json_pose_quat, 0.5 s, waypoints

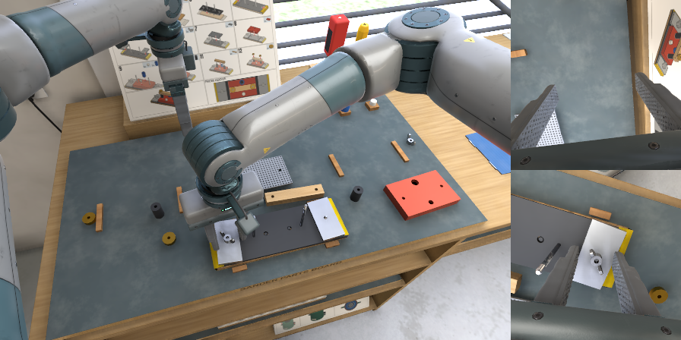R 435 105 59, 0 0 -100, -12 99 0, 46. L 735 141 135, 0 0 -100, 100 0 0, 105. Base. Camera 161 124 632, 59 -16 -79, -26 -96 0
{"right": {"position": [0.435, 0.105, 0.059], "rotation": [0.000, 0.061, -0.998, -0.001], "gripper": 0.046}, "left": {"position": [0.735, 0.141, 0.135], "rotation": [0.002, 0.708, 0.706, 0.000], "gripper": 0.105}, "base": [0.000, 0.000, 0.000]}

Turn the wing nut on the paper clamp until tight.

{"right": {"position": [0.436, 0.118, 0.079], "rotation": [0.001, -0.101, -0.995, 0.000]}, "left": {"position": [0.736, 0.141, 0.135], "rotation": [0.001, 0.708, 0.706, 0.000]}}
